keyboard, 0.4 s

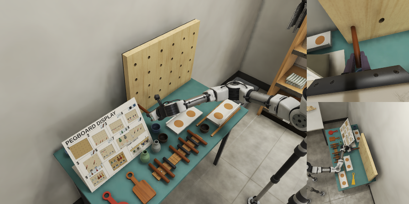R -12 959 881, -50 70 51, 71 0 70, 17. Base. Camera 1801, 1 70 72, 100 -1 0

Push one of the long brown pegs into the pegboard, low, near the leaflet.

> a7 w7 x17
